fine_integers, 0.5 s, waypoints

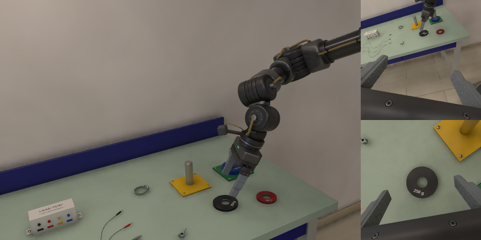R 541 -427 77, 42 -12 -90, -27 -96 0, 110. L 516 108 282, 9 -90 -42, -90 10 -42, 110. Camera 918 346 599, -28 -89 -35, -95 32 -7
54098,-42720,7722,29738,-4151,6862,11000,51606,10768,28176,12881,-18913,12882,11000

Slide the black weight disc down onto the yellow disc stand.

55721,-43001,1677,29734,-4152,6863,9100,51604,10778,28179,12879,-18915,12884,11000
